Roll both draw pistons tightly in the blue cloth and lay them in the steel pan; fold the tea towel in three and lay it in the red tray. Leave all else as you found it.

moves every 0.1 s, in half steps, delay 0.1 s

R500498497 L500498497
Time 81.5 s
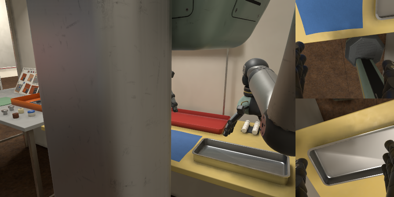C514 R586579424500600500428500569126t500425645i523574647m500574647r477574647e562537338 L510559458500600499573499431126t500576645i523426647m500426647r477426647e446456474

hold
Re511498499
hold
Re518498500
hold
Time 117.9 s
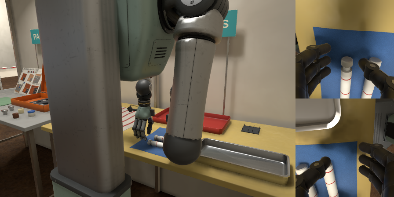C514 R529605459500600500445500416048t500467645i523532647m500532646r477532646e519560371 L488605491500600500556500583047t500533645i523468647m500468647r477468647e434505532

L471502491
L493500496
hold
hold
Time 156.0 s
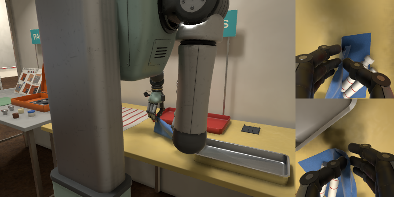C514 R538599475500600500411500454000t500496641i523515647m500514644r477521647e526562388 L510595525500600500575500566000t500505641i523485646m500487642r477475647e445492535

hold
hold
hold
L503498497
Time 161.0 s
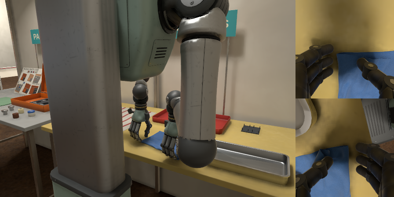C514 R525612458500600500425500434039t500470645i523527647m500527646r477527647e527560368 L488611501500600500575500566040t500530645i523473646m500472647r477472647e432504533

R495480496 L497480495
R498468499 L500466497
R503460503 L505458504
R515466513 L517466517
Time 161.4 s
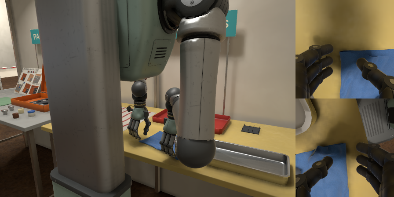C514 R525607457500600500425500434040t500470645i523528647m500528646r477528647e525560368 L487607500500600500575500566040t500530645i523472646m500472647r477472647e431502533

R526478525 L530480533
R535488533 L539490544
R536494535 L542496546
R531496529 L534496537
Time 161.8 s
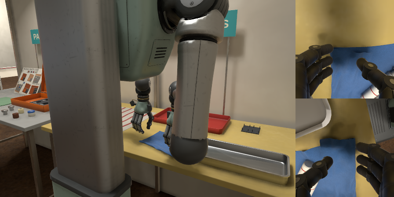C514 R531602463500600500425500434040t500470645i523528647m500528646r477528647e523562376 L494602508500600500575500566040t500530645i523472646m500472647r477472647e435498534

R521496518 L522496527
R509496508 L511498512
L504498501
hold
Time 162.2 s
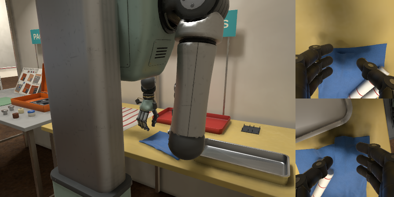C514 R534602467500600500425500434040t500470645i523528647m500528646r477528647e523562380 L498602513500600500575500566040t500530645i523472646m500472647r477472647e437498534

R501500498
R503500500 L503500500
R508504509503500497500 L517504499503500497500
R514510520505502494500 L535508496505500494500e527504496
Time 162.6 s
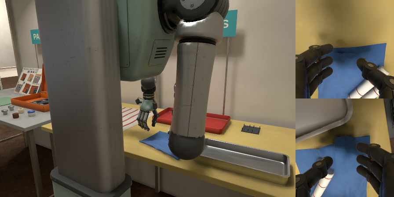C514 R535602468500600500425500434040t500470645i523528647m500528646r477528647e524562380 L499602514500600501575500566040t500530645i523472646m500472647r477472647e438498534

R519516527508504491500 L551512496508500491500
R522518529509504489500 L557514498509500489500
R521518525509502492500 L548518496508500491500
R514520520507502495500 L537520497506500492500
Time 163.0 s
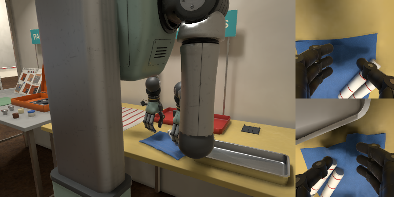C514 R539605474508600506424509436040t500470645i523528647m500528646r477528647e533562382 L510605514507600506574491566040t500530645i523472646m500472647r477472647e445501533

R506526508 L518524497
R500530503 L505528497
R498528499501500498500 L497528497
R500524497 L498524499
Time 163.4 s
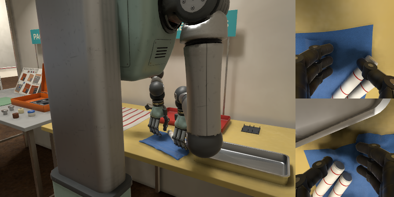C514 R540611476509599507423512437040t500470645i523528647m500528646r477528647e537562382 L513611513509599508574488566040t500530645i523472646m500472647r477472647e447504531

R500512497
R500504497 L500504497
hold
Rr500501500
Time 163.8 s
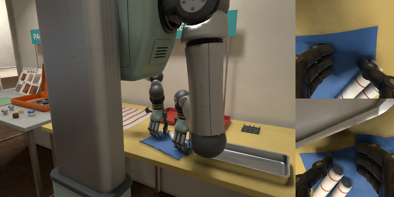C514 R541614476510599508424512437040t500470645i523528647m500528646r477527647e537562382 L513614513509599508574488566040t500530645i523472646m500472647r477472647e447505531

hold
Ri500501500
R497502497 L498500496
R494502492 L492500491
R490502487 L486500483
R487502484r500502500 L480500478
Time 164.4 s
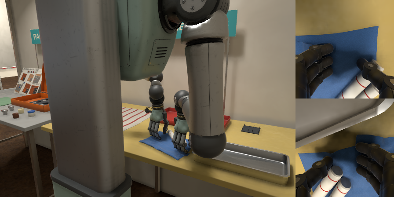C514 R540614476509599508423512437040t500470645i523527646m500527646r477527646e537562381 L513614512509599508574488566039t500530645i523472646m500472646r477472646e446506531

R486502483 L478500476
R484502481m500501501 L478500476
R484502481i500502501r500503501 L478500476
R486502483m500502501 L480500478
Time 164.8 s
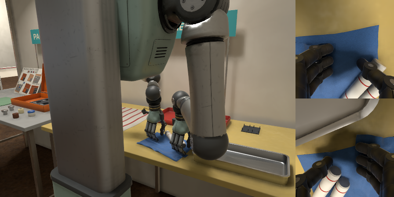C514 R537614472509599508424512437039t500470645i523527646m500527646r477527646e538562378 L508614507509599508574488566039t500530645i523472646m500473646r477472646e443507531

R487502484i500503501 L483500480m500499500
R492502488m500503501 L488500487
Lr500499501
Lm500498501r500498501
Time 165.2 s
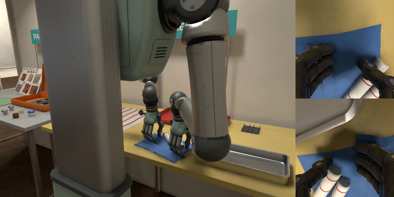C514 R535614470509599508423512437039t500470645i523528647m500527647r477528646e538561376 L505614504509599508574488566039t500530645i523473646m500473646r477473646e442507531

Rm500503501 Li500499501
Rm500503500
R500504500496500505500 L500502500499502504500r500498500
R500504500492500509500m500504500 L502504501492502509500i500499500
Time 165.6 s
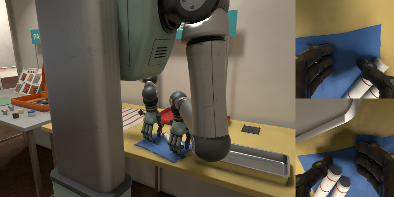C514 R535614470509599507423512437040t500470645i523528647m500528647r477528647e536562377 L505614504509599507574489566040t500530645i523472647m500472647r477472647e442507531

R501506498490500512500 L502506501490500512500
R503506500490500512500 L502506501488498514500
R501504498494500508500 L501504498492500509500
R500502497497500503500m500501501 Lm500498500
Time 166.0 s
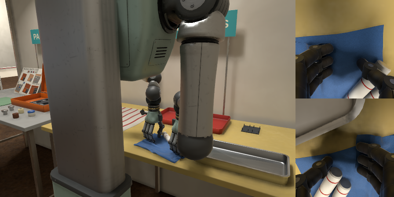C514 R535615470500600500423500436042t500470645i523528647m500530646r477528647e526562381 L505615505500600500575500566040t500530645i523472647m500472647r477472647e447507530

hold
Ri500502500m500499500
Rt500500499m500499500
R498502499t500497499i500505500m500503500r500505500 L497500497t500504499i500495500m500495500r500495500
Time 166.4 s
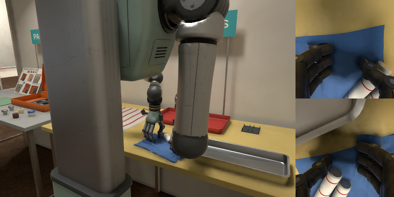C514 R535615470499600499423499436042t500470645i523529647m500529647r477529647e525562381 L505615505499600500575501566040t500530645i523472647m500471647r477472647e447507530

R495502496t500492499i500509500m500508500r500509500 L495500496t500508499i500491500m500491500r500491500
R495502493t500490500i500513500m500513500r500514500 L495500493t500512500i500487500m500487500r500486500
R495502493t500489500i500516499m500516499r500517499 L495500493t500511500i500484499m500484499r500484499
R495502493t500489501i500518499m500518499r500518499 L495500493t500511500i500482499m500482499r500482499
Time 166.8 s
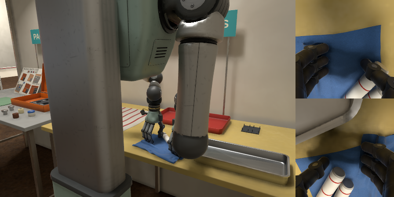C514 R534615470499600499423499436061t500461645i523541646m500540646r477540647e525562381 L504615504499600499575501566062t500539645i523460646m500459646r477459646e446507530

R495502493t500489500i500518498m500518498r500518498 L494500495t500511500i500482499m500483499r500482499
R495500493t500490500i500513499m500513499r500513499 L494500495t500508500i500494500m500495500r500493500
R494500495t500492499i500501500m500501500r500500501 L495500493i500502500m500503500r500502500
R494500495t500494500i500493501m500494501r500493501 L495498493i500506501m500506501r500506501
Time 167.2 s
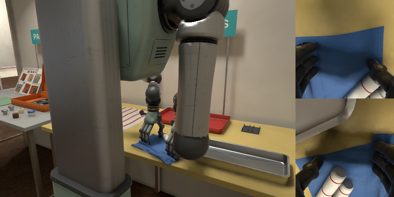C514 R533615469499600499423499436087t500451645i523557645m500556645r477557646e526562379 L503615503499600499575501566083t500548645i523448646m500448646r477447646e446507530

R494500495t500504500i500495501m500495501r500495501 L495498493t500496500i500502501m500502501r500502501e503494503
R495500493t500511500i500495501m500495501r500495501 L495500493t500492500i500502501m500502501r500502501
R495500493t500516500i500494501m500494501r500494501 L495500493t500489500i500503501m500503501r500503501
R495500493t500514499m500494501r500494501 L494500495t500487499i500505500m500505500r500505500
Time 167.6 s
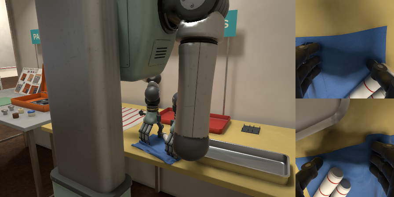C514 R532615468499600500423499436074t500458645i523550646m500549647r477550647e525562378 L502615502499600499575501566073t500543645i523452647m500452647r477451647e446506531

R494500495 L494500495t500491499
R495502496t500510499i500492500m500492500r500492500 L494500495t500508500i500501499m500501499
R498502496t500506499 Lt500514501i500497500m500497500r500498500
Rt500503500
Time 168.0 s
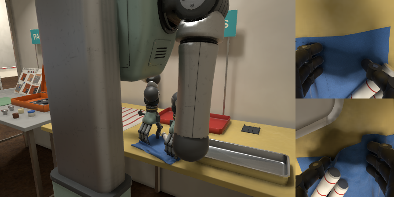C514 R531615467499600499423499436058t500468644i523544647m500543647r477544647e525562378 L501615501499600499575501566067t500540645i523455646m500455646r477454647e445507531

Ri500496500m500496500r500495500 Lt500507500r500497500
hold
Ri500497500m500497500 Lr500498500
hold
R500500500t500501501i500498500m500498500r500497500 Lt500499500m500500499r500499500
R501492498t500505500i500496500m500496500r500495500 L500492497i500500499m500501500
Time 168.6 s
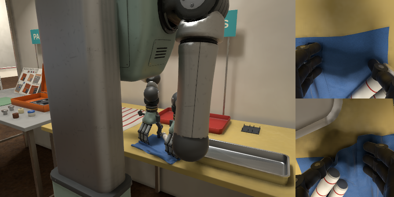C514 R531615467499600499423498436051t500469644i523539647m500538647r477539647e525562378 L501615501499600499575501566079t500549645i523452647m500452647r477452647e445507531

R501482498t500510498i500493499m500493499r500493499e506498500 L500484497i500500499r500500499
R501468498t500512497i500492499m500492499r500493499 L500474500i500501500r500501500
R503460497t500493501i500497500m500497500r500497500 L501468498
R503456497 L501464498
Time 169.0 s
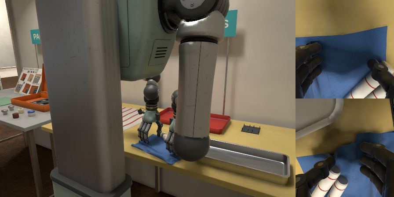C514 R531610467499600500423499436035t500478643i523532646m500531646r477532646e524562378 L501611501500600499575501566078t500549645i523453646m500453647r477452646e444504532

R505460497 L503468497500502500500
R505476497 L504478498
hold
R500500500500498500500
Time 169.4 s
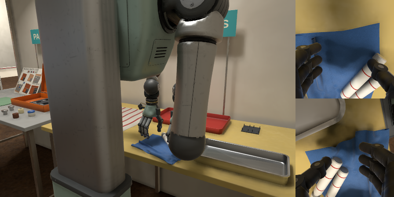C514 R532604466499600500423499436047t500467645i523532646m500532646r477532647e523562379 L502606501500600499576501565078t500549645i523453646m500453647r477453647e444502532

hold
R498498499
hold
R504498498 L503498497500502500500
R549488497500488500500 L537490490500524500500
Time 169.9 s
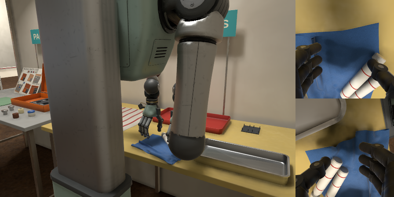C514 R532604467499600500423499436047t500467645i523532646m500532646r477532647e523562379 L502606501500600499576501565078t500549645i523453646m500453647r477453647e445502532

R605476497501472498500 L582482480500554500500
R619476496501470498500 L593482477500560500500
R605484497500474500500 L581488479503552500500
R576490496500480500500 L557492482501538498500
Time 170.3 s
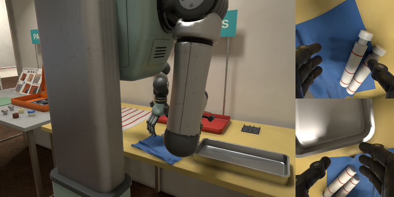C514 R549600467499600500434500425048t500467645i523532646m500532646r477532647e520562384 L515603498500600499592501540078t500549645i523453646m500453647r477453647e458500530

R551490499500486497500 L539494488501528498500
R525494498500492497500 L518496494501516498500
R510496498
L498498499
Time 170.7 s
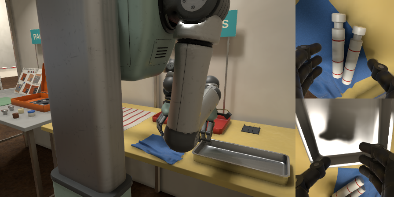C514 R562599466499600500443499418048t500467645i523532646m500532646r477532647e521562390 L525602496500600500598500518078t500549645i523453646m500453647r477453647e467498527

hold
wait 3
L498500499
hold
hold
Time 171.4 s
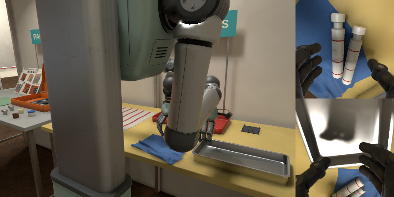C514 R562599466500600500443500418048t500467645i523532646m500532646r477532647e521562390 L525602496500600500598500518078t500549645i523453646m500453647r477453647e467499527

L502510494499502502500
L508522488499506504500
L505530488
L502530494
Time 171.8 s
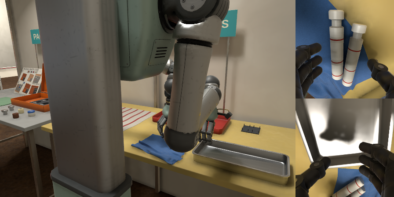C514 R562599466500600500443500418048t500467645i523532646m500532646r477532647e521562390 L526606495498600500599502515078t500549645i523453646m500453647r477453647e470501525

L500530497
L498528499
L498524499
L500520497
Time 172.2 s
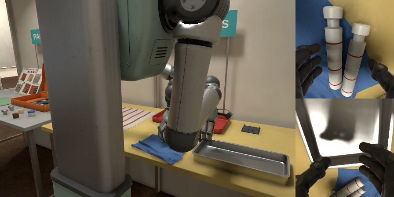C514 R562599466500600500443500418048t500467645i523532646m500532646r477532647e521562390 L526612495498600500599502516078t500549645i523453646m500453647r477453647e470504523

L498512499500502500500
hold
L498498499500500500500
hold
Lt500499500i500502500m500502500r500502500
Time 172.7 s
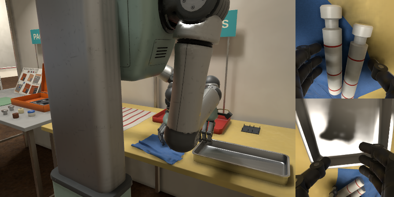C514 R562599466500600500443500418048t500467645i523532646m500532646r477532647e521562390 L526615494498600500599502515078t500549645i523453646m500453647r477453647e471506522

Lt500496500i500505500m500505500r500505500
L498500499i500505500
Lt500496500i500505500m500505500r500505500
Lt500497500i500505500m500505500r500505500
Lt500497500i500505500m500505500r500505500
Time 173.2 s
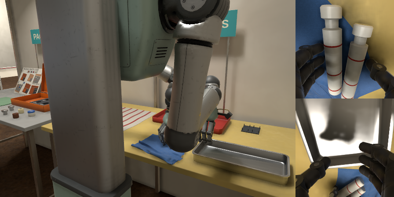C514 R562599466500600500443500418048t500467645i523532646m500532646r477532647e521562390 L526615494498600500599502515069t500545645i523459646m500459647r477458647e471506522

Lt500496500i500505500m500505500r500505500
Lt500495500i500505500m500505500r500505500
Lt500495500i500505500m500505500r500505500
Lt500495500i500505500m500505500r500505500
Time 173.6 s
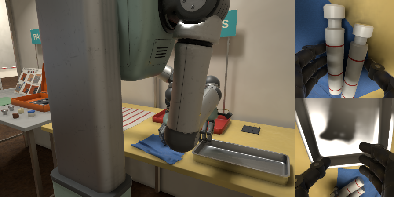C514 R562599466500600500443500418048t500467645i523532646m500532646r477532647e521562390 L526615494498600500599502515059t500541645i523464647m500464647r477464647e471506522

Lt500495500i500505500m500505500r500505500
Lt500495500i500505500m500505500r500505500
Lt500495500i500505500m500505500r500505500
Lt500500499i500505500m500501500r500501500
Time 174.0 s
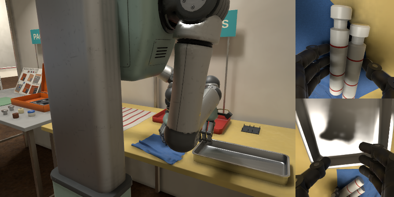C514 R562599466500600500443500418048t500467645i523532646m500532646r477532647e521562390 L526615494498600500599502515050t500537645i523469647m500469647r477469647e471506522

Lt500496499i500501499m500502499r500502499
Lt500489498i500504499m500505499r500505499
Lt500481496i500508498m500509498r500509498
L500496497t500478495i500510498m500511498r500511498
